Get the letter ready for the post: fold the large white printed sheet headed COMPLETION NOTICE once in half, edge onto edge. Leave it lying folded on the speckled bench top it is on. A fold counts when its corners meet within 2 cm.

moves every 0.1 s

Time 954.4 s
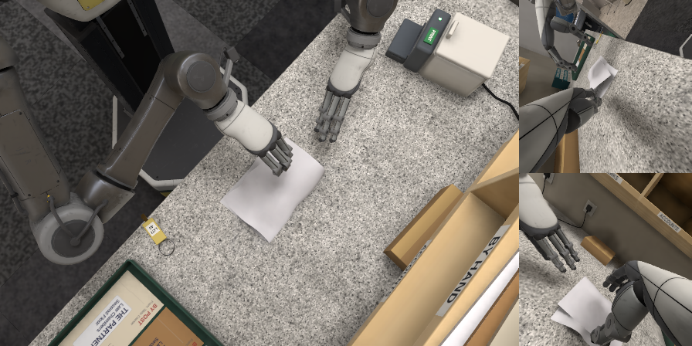C577 R497705314510599492579487441082t511502634i525600636m507600635r489601632e411678271 L544719346538590478563493578038t531395601i528348608m505335610r481343605e564621443

R530502494511500514500t498490499i500509500m500511500r500511500e530488498 L505503504500501499500
R530503493511500514500t499492499i500508500m500509500r500509499e531486499 L504502504500501499500
R527504494511500513500i500505499e528488501 L504502503500502499500
R520506495510500512500 L504502503500502499500
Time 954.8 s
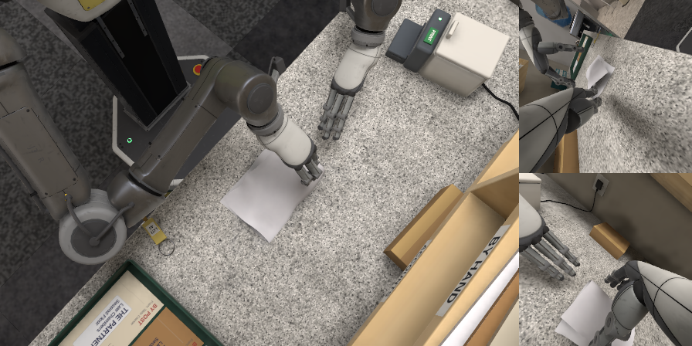C577 R509707312489599508579513441104t509490633i525611635m507612635r489613631e424673272 L547720348538589477564492576038t531395601i528348608m505335610r481343605e564621445

R512507496509500511500 L504503504
R505508498506500507500 L504502504500501498500
R500510499503500504500i500504499 L504502504500502498500
R498512499502500502500 L504502503
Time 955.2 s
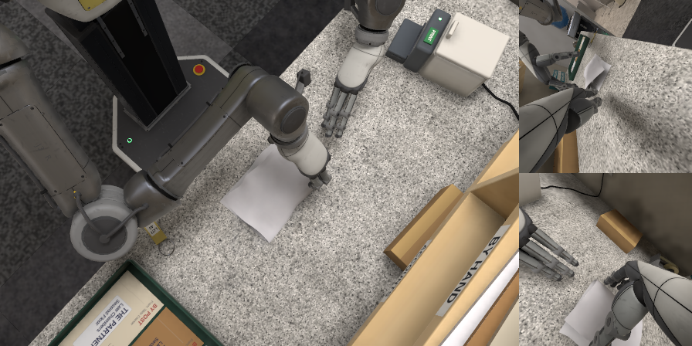C577 R512710312477596517577528443104t509490633i525608636m507612635r489613631e428672273 L549721349540589476565491575038t531395601i528348608m505335610r481343605e563621446

R498513499501500502500 L504502503500501499500
R499509500
hold
L499499500
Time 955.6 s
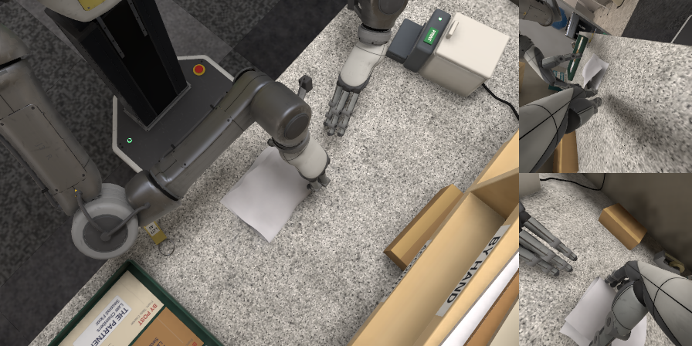C577 R512714312475595518576531443104t509490633i525612635m507612635r489613631e428673274 L551722350540588475566490574038t531395601i528348608m505335610r481343605e563622447

R498499500
hold
hold
R499502500 L503501495499499500500
R499504500 L507502490499498500500
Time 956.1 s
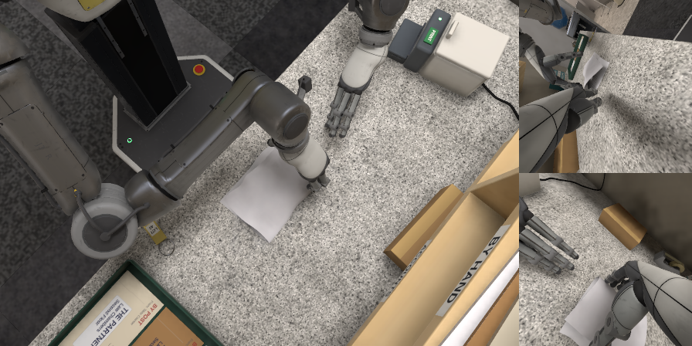C577 R512715312475595518576531443104t509490633i525612635m507612635r489613631e428673274 L552723349540588475566491575038t531395601i528348608m505335610r481343605e563622447

R498505500 L509503488499498500500
R498505500 L509502488499497500500
R498505500 L509503489498497500500
R498504501 L509502489498497500500
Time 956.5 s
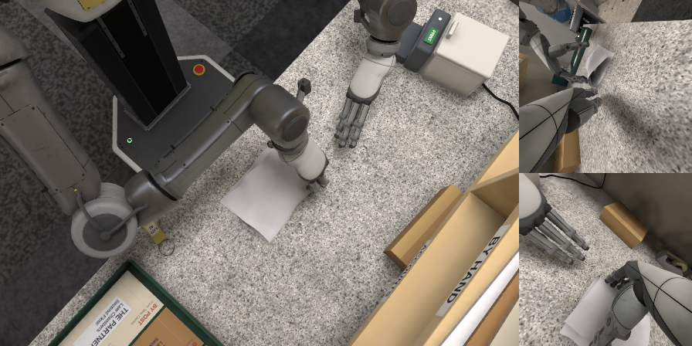C577 R512718312475595518576531443104t509490633i525612635m507612635r489613631e427674274 L556724344541588475563493578038t531395601i528348608m505335610r481343605e563625444

R498504501 L509502489499497500500
R498504500 L508502489499497500500
R498504500 L509503488499497500500
R498504501 L508503489499498500500
